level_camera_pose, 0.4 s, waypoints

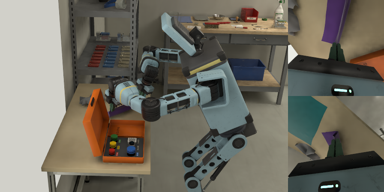R -4 990 2133, -33 93 15, 66 34 -67, 2. L -164 990 1978, -14 93 34, 65 34 -68, 2. Base. Camera 1052, 1 41 91, 100 -3 0
R499748783467593515566534433002 L459748744486593534565534432002 B500500500

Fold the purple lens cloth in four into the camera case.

R504753779463591520564541435000 L464754740482591538563540434000
